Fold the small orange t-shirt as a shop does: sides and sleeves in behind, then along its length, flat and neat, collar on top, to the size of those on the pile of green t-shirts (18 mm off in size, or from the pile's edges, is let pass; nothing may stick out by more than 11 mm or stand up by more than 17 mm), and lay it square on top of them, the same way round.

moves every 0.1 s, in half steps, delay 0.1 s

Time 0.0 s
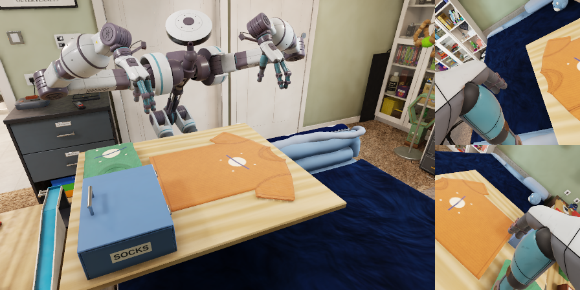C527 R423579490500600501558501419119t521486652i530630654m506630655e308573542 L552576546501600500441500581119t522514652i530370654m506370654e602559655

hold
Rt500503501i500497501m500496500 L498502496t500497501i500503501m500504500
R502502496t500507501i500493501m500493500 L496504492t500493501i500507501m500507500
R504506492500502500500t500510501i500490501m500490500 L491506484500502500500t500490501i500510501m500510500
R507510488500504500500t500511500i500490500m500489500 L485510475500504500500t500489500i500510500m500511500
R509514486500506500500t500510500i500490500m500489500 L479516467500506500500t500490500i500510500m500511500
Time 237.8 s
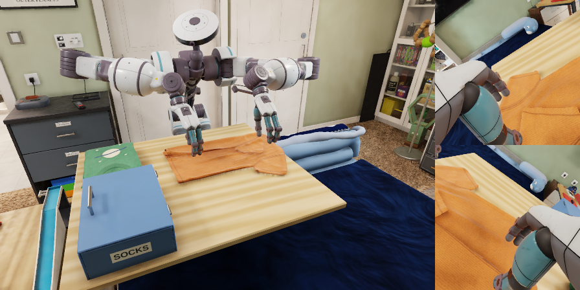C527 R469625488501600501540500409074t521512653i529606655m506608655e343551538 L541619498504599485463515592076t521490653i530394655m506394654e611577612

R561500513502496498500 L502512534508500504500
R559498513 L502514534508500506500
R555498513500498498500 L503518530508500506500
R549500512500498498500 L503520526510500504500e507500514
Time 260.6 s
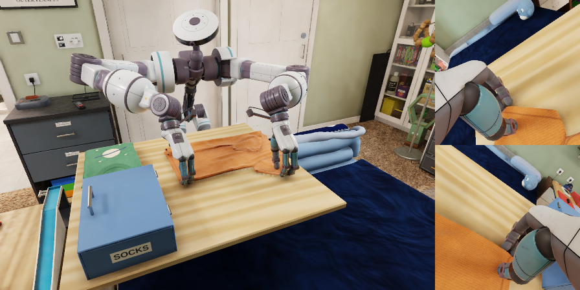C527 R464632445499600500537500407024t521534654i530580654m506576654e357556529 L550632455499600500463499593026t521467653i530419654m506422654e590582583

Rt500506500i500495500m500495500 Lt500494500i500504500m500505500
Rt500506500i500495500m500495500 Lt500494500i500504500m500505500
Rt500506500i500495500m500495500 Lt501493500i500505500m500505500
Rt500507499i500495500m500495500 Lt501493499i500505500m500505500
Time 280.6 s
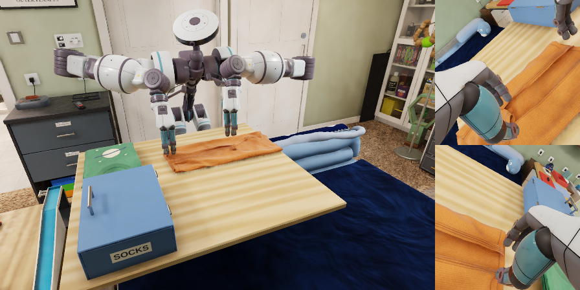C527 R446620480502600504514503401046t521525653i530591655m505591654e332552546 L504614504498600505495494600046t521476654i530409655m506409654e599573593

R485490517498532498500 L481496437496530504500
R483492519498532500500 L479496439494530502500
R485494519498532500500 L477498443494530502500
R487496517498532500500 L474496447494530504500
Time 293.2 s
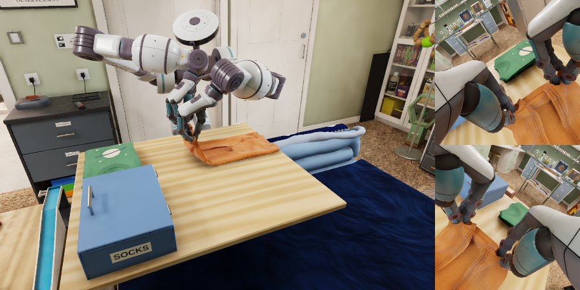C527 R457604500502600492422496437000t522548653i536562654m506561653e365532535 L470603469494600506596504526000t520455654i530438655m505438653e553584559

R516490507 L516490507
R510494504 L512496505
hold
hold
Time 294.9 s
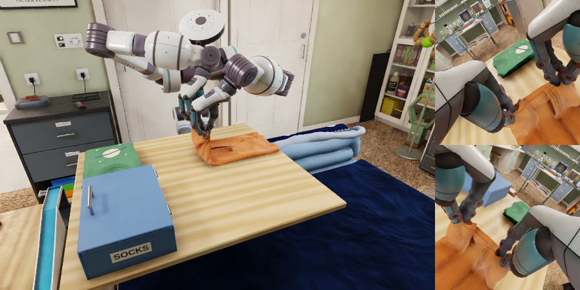C527 R469602505501600492422496437000t522548653i536562654m506561653e376529537 L482601474495600506597504526000t520455654i530438655m505438653e564582564

B499534499
B498536500
B498538500
B499538500
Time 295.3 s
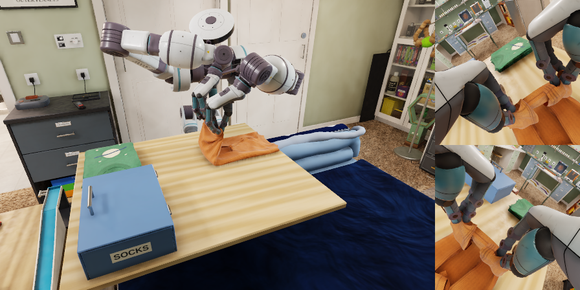C527 R482602510501600492422496437000t522548653i536562654m506561653e389529543 L496601479495600507597504526000t520455654i530438655m505438653e577582569

B499538499
R500500498 L500500498 B499537499
B498535499
B498533500
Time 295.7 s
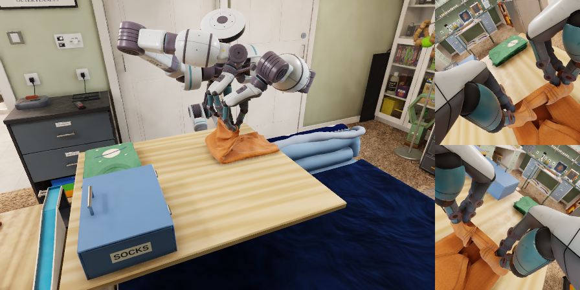C527 R497602516501600492422496438000t522548653i536562654m506561653e404529549 L510601485494600507597504526000t520455654i530438655m505438653e592582574

B499530500
B499526500
B499522500
B499518500
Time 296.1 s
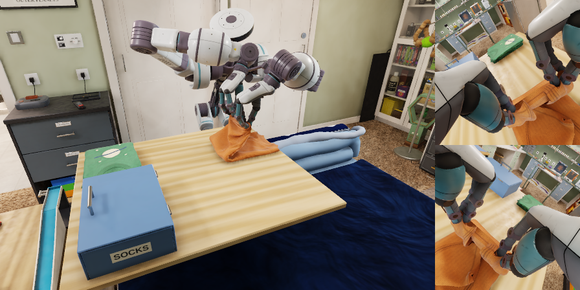C527 R508602521501600492422496438000t522548653i536562654m506561653e416529554 L522601489494600506597504526000t520455654i530438655m505438653e604582579

B500513499
B500507500
hold
L496502498500500498500
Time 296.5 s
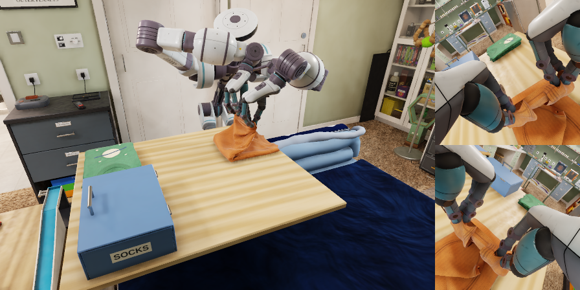C527 R513602523501600492422496438000t522548653i536562654m506561653e421529556 L526601491494600506597504525000t520455654i530438655m505438653e609582581

hold
hold
hold
hold
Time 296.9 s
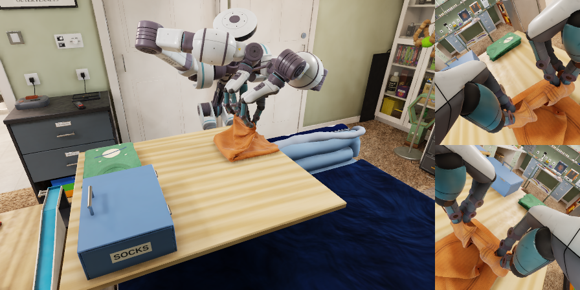C527 R512602522501600492422496438000t522548653i536562654m506561653e421529556 L525601491495600506597503525000t520455654i530438655m505438653e609582581

hold
L500500500
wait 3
R506504502 L506504502
R512508505 L512510505
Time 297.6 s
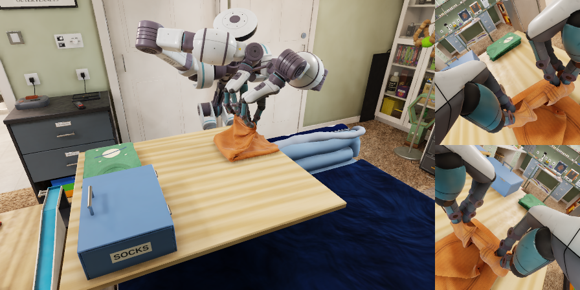C527 R512602522501600492422496438000t522548653i536562654m506561653e421529556 L526601491495600506597503525000t520455654i530438655m505438653e609582581

R520514509 L520516507
R526520511 L526518509
R528524511 L530522509
R526524509 L528524509
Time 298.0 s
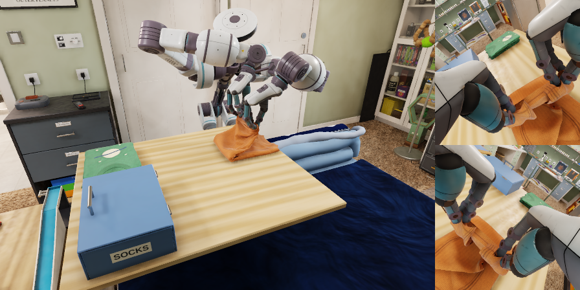C527 R516605524501600492422496438000t522548653i536562654m506561653e425529554 L529604492495600506597503525000t520455654i530438655m505438653e613584583

R526524509502500498500 L524526509
R524524509e521512487 L524526509500500498500
R522526509502500498500e521514487 L522526509
R520526509e519516487 L520526507500500498500
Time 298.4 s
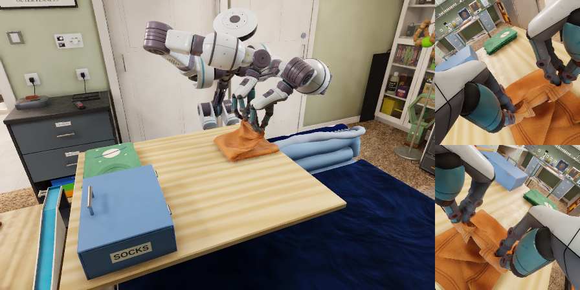C527 R521610526502600493422497438000t522548653i536562654m506561653e431531552 L535609494496600506597503525000t520455654i530438655m505438653e618588586

R516522507e514510491 L516522505
R510516504500500498500e508508494 L510516504
R504508502e502508496
Re500504498
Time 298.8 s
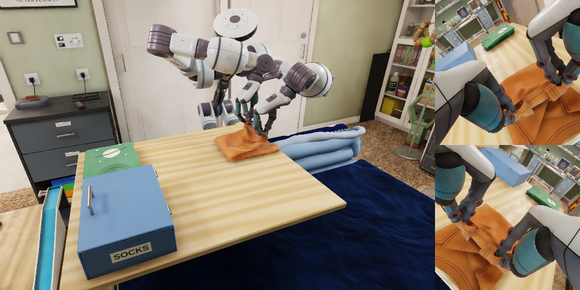C527 R525615528503600493422498438000t522548653i536562654m506561653e435533550 L538614496496600506597502525000t520455654i530438655m505438653e621591587

hold
hold
L502502500
hold
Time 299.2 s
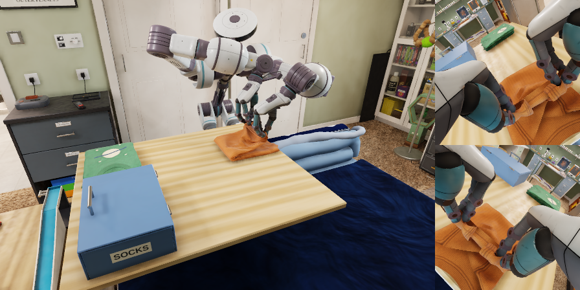C527 R525615528503600493422498438000t522548653i536562654m506561653e434533550 L538614496496600506597502525000t520455654i530438655m505438653e621591588

L500502500
L500502500
hold
hold
hold
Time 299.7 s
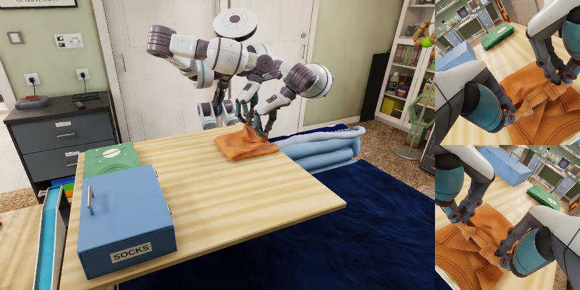C527 R525615528503600493422498438000t522548653i536562654m506561653e434533550 L538615496496600506597502525000t520455654i530438655m505438653e621591588

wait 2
R498500498 L498500498 B500501500
R496500498 L496500498 B500502500
R494500498 L494500498 B500504500
R492498498 L492500498 B500505500
R490498496 L490500496 B500505500
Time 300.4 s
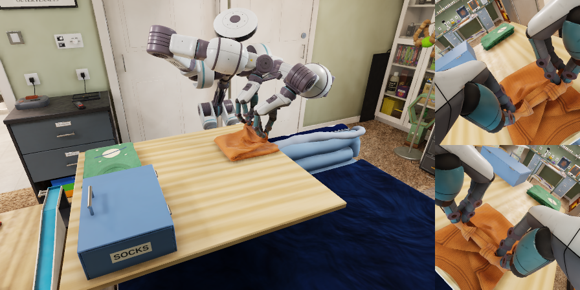C527 R525615528503600493422498438000t522548653i536562654m506561653e434534550 L538615496496600506597502525000t520455654i530438655m505438653e621591588

R488500495 L488500495 B500506500
R486502495 L486500495 B499507500
R486500495 L486500495 B499508500
R486498495 L486500493e490490494 B500509500
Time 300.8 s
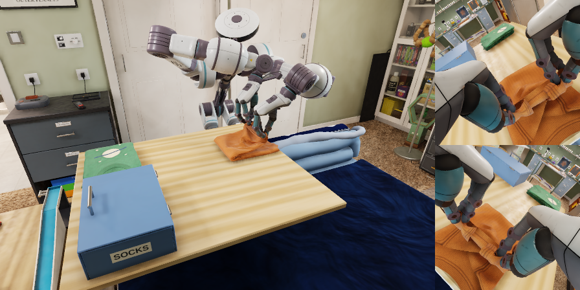C527 R524615527503600493422498438000t522548653i536562654m506561653e434534552 L538615496496600506597502525000t520455654i530438655m505438653e621591587

R484500493 L482500493 B500510500
R480502491 L480500491 B500510500
R478500491 L478500491 B499511500
R478498491 L478498491 B499512500
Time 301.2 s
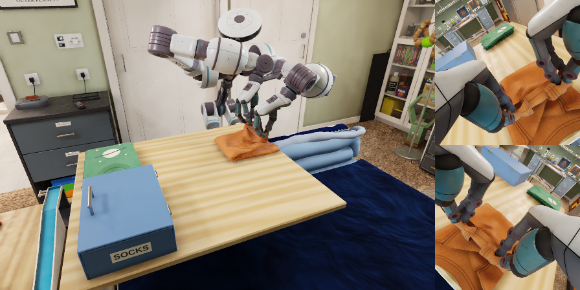C527 R525615528503600493422498438000t522548653i536562654m506561653e434534554 L539615496496600506597502525000t520455654i530438655m505438653e622590587

R478498491 L478498493 B499513500
R476500491e474510505 L478500493 B500513500
R474502491e474512505 L474502491 B500514500
R472502489e472508507 L475502487 B499514500
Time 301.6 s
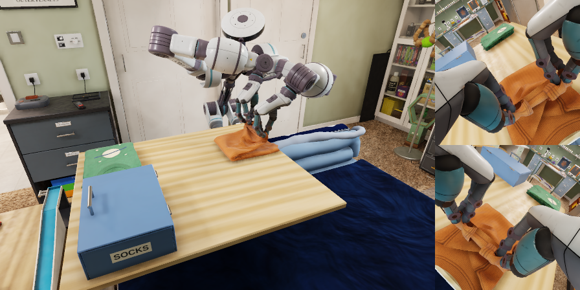C527 R525615528503600493422498438000t522548653i536562654m506561653e434535557 L539615496496600506597502525000t520455654i530438655m505438653e623589587

R472500489e474508507 L472500489 B499515500
R472498491 L472498491 B499516500
R472500489 L472498489 B500516500
R473500487 L473502487 B500516500
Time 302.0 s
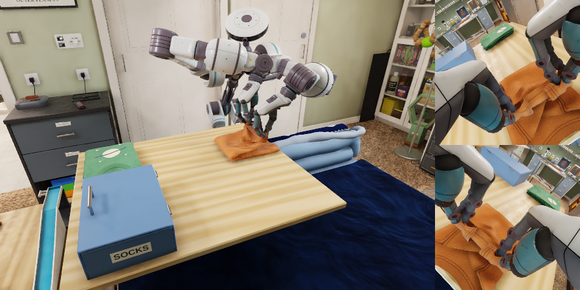C527 R525615528503600493422498438000t522548653i536562654m506561653e434537561 L539615496497600506597502525000t520455654i530438655m505438653e624588587

R469500487 L469502487 B499517500
R468500489 L468500489 B499517500
R468498491 L466496490 B499517500
R468498489 L468498489 B499518500
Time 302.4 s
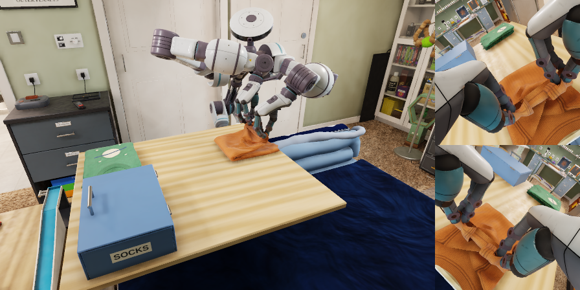C527 R525615528503600493422498438000t522548653i536562654m506561653e435538566 L539615496496600507597502525000t520455654i530438655m505438653e624588587

R469502485 L469502487e469486487 B499518500
R469502485 L471500485 B500518500
R469500487e471514511 L469500487 B500518500
R468500489e469516511 L466500488 B499518499
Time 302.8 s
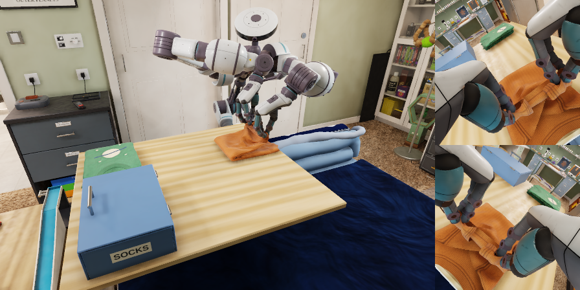C527 R526615528503600493422498438000t522548653i536562654m506561653e435539571 L540615496496600506597502525000t520455654i530438655m505438653e624586588

R468500489 L466500488 B499517500
R466498488 L468498489 B499517500
R468500489 L469500487 B499518500
R469500487 L471502487 B499518500
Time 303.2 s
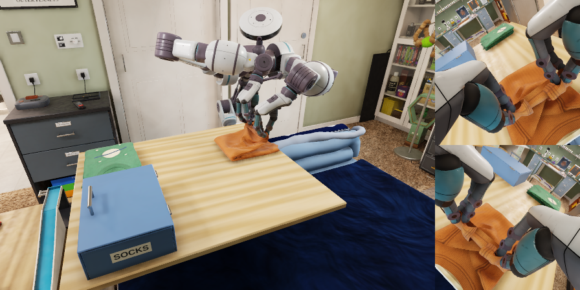C527 R526615528503600493422498438000t522548653i536562654m506561653e436542577 L539615496496600506597502525000t520455654i530438655m505438653e624585589

R471500487 L470500489 B500517500
R470500489 L470500489 B500516500
R470502489 L468500489 B499516500
R470500489 L470502489 B499516500
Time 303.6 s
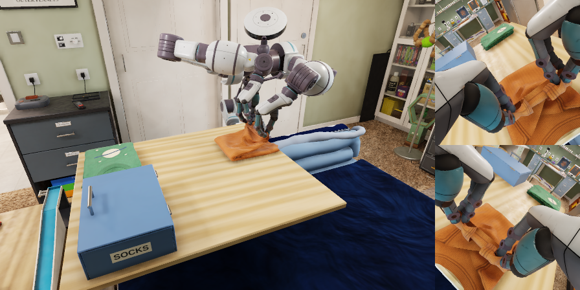C527 R526615528503600493422498438000t522548653i536562654m506561653e437544583 L540615496496600506597502525000t520455654i530438655m505438653e623584590

R472498489 L472498489 B499516500
R474498491 L474498489 B499515500
R474500491e479516511 L474500489 B500514500
R474500491 L474502491 B500514500
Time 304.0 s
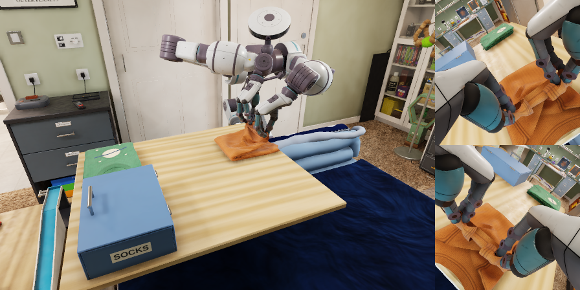C527 R526615528503600493422498438000t522548653i536562654m506561653e439545588 L540615496496600506597502525000t520455654i530438655m505438653e621582591

R474502489 L474502489 B500513500
R478500491 L478500491 B499512500
R480500493 L480498493 B499512500
R480500493 L480500493 B499511500
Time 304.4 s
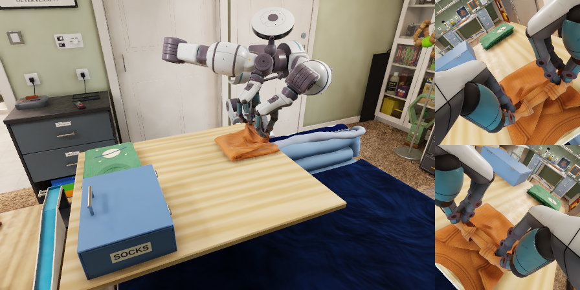C527 R526615528503600493422499438000t522548653i536562654m506561653e440548592 L540615496496600506597502525000t520455654i530438655m505438653e618581593

R482500493 L482500493 B500510500
R482500493 L482502491 B500509500
R484502493 L482500493 B500509500
R486500493 L486500495 B500508500
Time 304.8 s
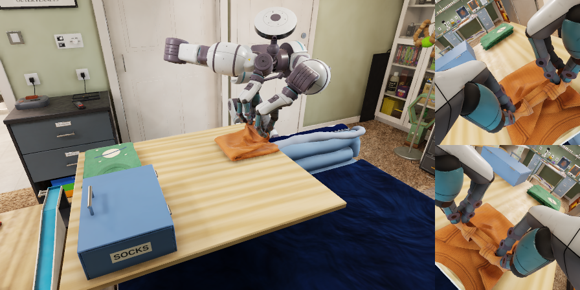C527 R527615528503600493422499438000t522548653i536562654m506561653e442549596 L540615496496600506597502525000t520455654i530438655m505438653e616580595

R488500495 L488498495 B500507500
R490500496 L492500496 B499505500
R490500496 L490500496 B499504500
R492500498 L492500498 B500504500
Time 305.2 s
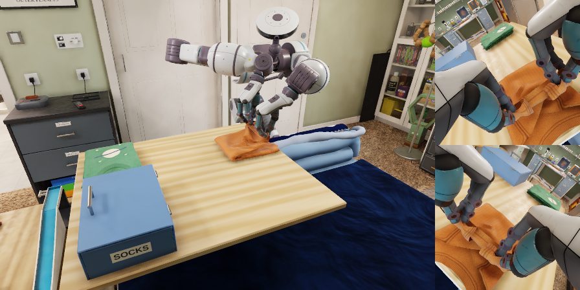C527 R527615528503600493422498438000t522548653i536562654m506561653e443550598 L541615496496600506597502525000t520455654i530438655m505438653e613579596

R494500498 L492500498 B500503500
R498500498 B500502500
hold
hold
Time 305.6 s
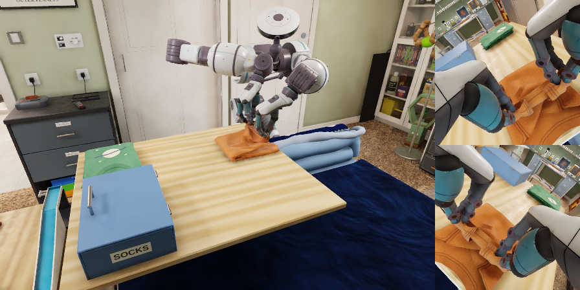C527 R527615528503600493422498438000t522548653i536562654m506561653e443550599 L541615496496600506597502525000t520455654i530438655m505438653e612578597

hold
hold
hold
hold
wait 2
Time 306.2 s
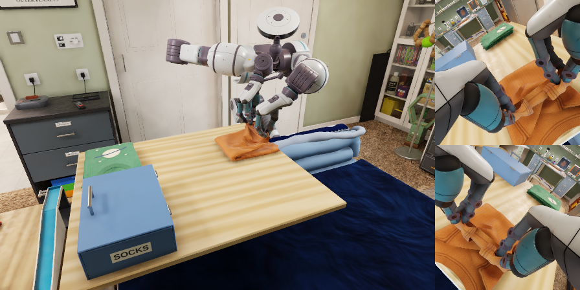C527 R527615528503600493422498438000t522548653i536562654m506561653e443550599 L541615496496600506597502525000t520455654i530438655m505438653e612578597

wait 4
R498498500498500502500 L498498500500500502500
R494494498498500504500 L494494498500500504500
R490490498496500506500 L490488496498500508500
R486486495494500508500 L484484495498500510500e504492502
R482484495491500512500 L482482493497500512500e504488502
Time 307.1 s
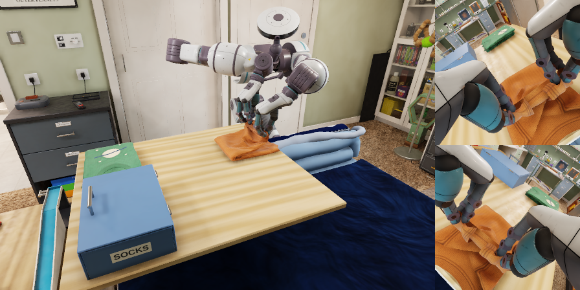C527 R526614528501600492422495438000t522548653i536562654m506561653e443550600 L539614496493600505597505525000t520455654i530438655m505438653e612578597

R480482493491500512500 L480480491495500514500e502490502
R480482493491500512500 L480480491495500516500e502494500
R480480493489500514500 L480480491497498516500e502492502
R478486495489500514500m501492496 L480484491497498516500e500496500
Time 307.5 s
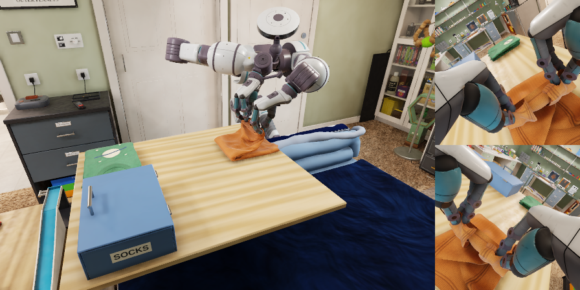C527 R521610526493599485423486438000t522548653i536562654m506561653e443549601 L535609494484599503596515525000t520455654i530438655m505438653e612575597

R478482491489500512500e498486510 L478482491495500516500e496496500
R476484491491500512500e501472512 L476482491495500516500
R478482491491500514500e503464512 L476484491495500514500
R478484493489500514500e505464512 L478484489495500514500
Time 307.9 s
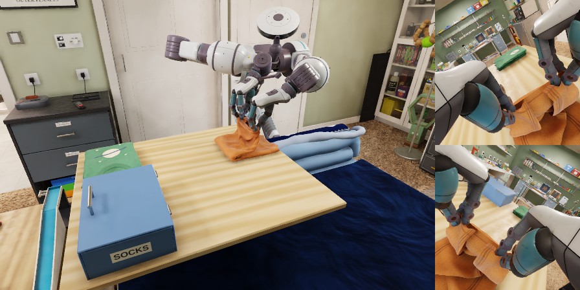C527 R516606524484596478425474439000t522548653i536562654m506561653e442546602 L530606492473596500593526525000t520455654i530438655m505438653e611575597

R478484493489500512500e504474510 L478486489495500516500
R480490493492500510500e502482508 L482492491497500514500i499521491
R486494493494500508500e504484506 L484494495498500510500
R488496495496500508500e506482506 L484494497498500508500e498490502
